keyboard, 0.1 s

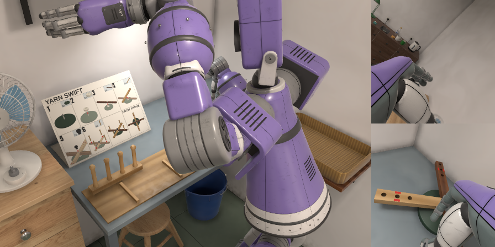R 141 851 1430, -16 99 -2, 47 10 88, 20, tips 15 21 124, 15 69 125, 6 43 74, -10 40 66. L -236 230 736, -76 20 62, 62 -6 78, 96, tips 15 12 123, 21 -106 124, 4 -106 125, -13 -107 122. Base. Camera 1014, 0 57 82, 100 0 0

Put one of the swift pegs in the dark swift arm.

R> a16 r1 s15 q4 j1 x9 thumb 0 9 -2 index 1 -10 -1 middle 0 -1 -2 ring 0 0 -2
